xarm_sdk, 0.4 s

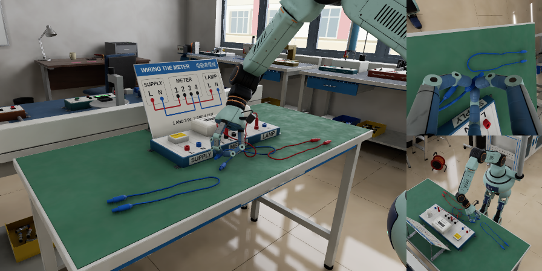R 504 104 65, -9 56 -82, 79 54 29, 10, tips 0 -14 132, 9 5 130, -12 8 132. Base. Camera 27 742 423, 61 -71 -35, -76 -65 2
arm.set_servo_cartesian([504.3, 103.5, 65.5, 160.7, -29.6, 134.4])
arm.set_gripper_position(60)
arm.move_thumb(0.0, -14.0, 132.2)
arm.move_index(9.1, 5.4, 130.2)
arm.move_middle(-11.9, 8.1, 132.4)
base.move(0.0, 0.0, 0.0)

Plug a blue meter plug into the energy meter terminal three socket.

arm.set_servo_cartesian([504.4, 103.7, 78.1, 160.8, -29.8, 134.5])
arm.set_gripper_position(0)
arm.move_thumb(0.0, -10.2, 130.1)
arm.move_index(9.6, 5.5, 131.5)
arm.move_middle(-7.0, 3.1, 128.3)
